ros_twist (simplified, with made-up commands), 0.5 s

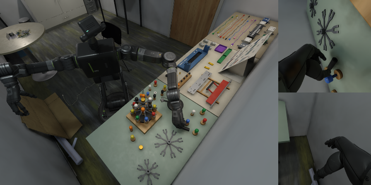R 399 -399 280, 3 20 -98, 99 -15 0, 96, tips 15 -12 123, 21 106 124, 4 106 125, -13 107 122, -28 104 102. L 621 488 52, 27 57 -78, -80 58 15, 18, tips 15 -24 124, 15 -70 126, 6 -43 74, -10 -40 66, -21 -39 60. Base. Camera 939 182 913, -60 7 -80, 20 98 -6

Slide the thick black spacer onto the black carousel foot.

right_twist: {linear: {x: 0.000, y: 0.000, z: 0.000}, angular: {x: 0.00, y: 0.00, z: 0.00}}
right_gripper: {position: 0.096}
right_thumb: {thumb_x: 0.000, thumb_y: 0.000, thumb_z: 0.000}
right_index: {index_x: 0.000, index_y: 0.000, index_z: 0.000}
right_middle: {middle_x: 0.000, middle_y: 0.000, middle_z: 0.000}
right_ring: {ring_x: 0.000, ring_y: 0.000, ring_z: 0.000}
right_little: {little_x: 0.000, little_y: 0.000, little_z: 0.000}
left_twist: {linear: {x: 0.003, y: 0.001, z: -0.038}, angular: {x: 0.00, y: 0.00, z: 0.00}}
left_gripper: {position: 0.017}
left_thumb: {thumb_x: 0.000, thumb_y: 0.000, thumb_z: 0.000}
left_index: {index_x: 0.000, index_y: 0.000, index_z: 0.000}
left_middle: {middle_x: 0.000, middle_y: 0.000, middle_z: 0.000}
left_ring: {ring_x: 0.000, ring_y: 0.000, ring_z: 0.000}
left_little: {little_x: 0.000, little_y: 0.000, little_z: 0.000}
cmd_vel: {linear: {x: 0.000, y: 0.000}, angular: {z: 0.000}}
